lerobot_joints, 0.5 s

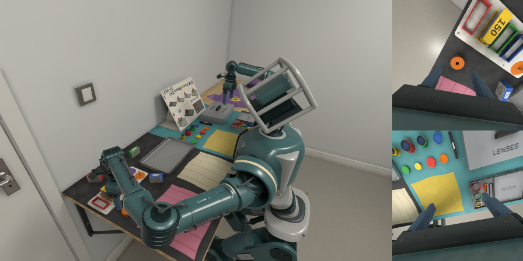R joints -3 119 20 97 121 -100 16, 363 -432 237, 0 0 -100, 0 -100 0, 110. L joints 108 64 -103 91 98 -94 46, 473 388 82, 0 0 -100, 35 -94 0, 68. Torso joints 250. Base. Camera -15 723 716, 40 -76 -51, -88 -48 2
{"right_j1.pos": -2.9, "right_j2.pos": 119.1, "right_j3.pos": 19.6, "right_j4.pos": 97.2, "right_j5.pos": 121.5, "right_j6.pos": -100.5, "right_j7.pos": 16.0, "right_grip.pos": 100, "left_j1.pos": 108.1, "left_j2.pos": 64.2, "left_j3.pos": -102.6, "left_j4.pos": 90.6, "left_j5.pos": 97.8, "left_j6.pos": -93.9, "left_j7.pos": 46.3, "left_grip.pos": 62, "t1.pos": 249.6, "forward.pos": 0.0, "left.pos": 0.0, "turn_left.pos": 0.0}

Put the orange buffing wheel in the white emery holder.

{"right_j1.pos": -2.9, "right_j2.pos": 119.2, "right_j3.pos": 19.6, "right_j4.pos": 97.2, "right_j5.pos": 121.5, "right_j6.pos": -100.5, "right_j7.pos": 16.0, "right_grip.pos": 100, "left_j1.pos": 108.0, "left_j2.pos": 64.7, "left_j3.pos": -102.6, "left_j4.pos": 91.1, "left_j5.pos": 97.9, "left_j6.pos": -94.1, "left_j7.pos": 46.5, "left_grip.pos": 62, "t1.pos": 249.7, "forward.pos": -0.2, "left.pos": 0.0, "turn_left.pos": 0.0}
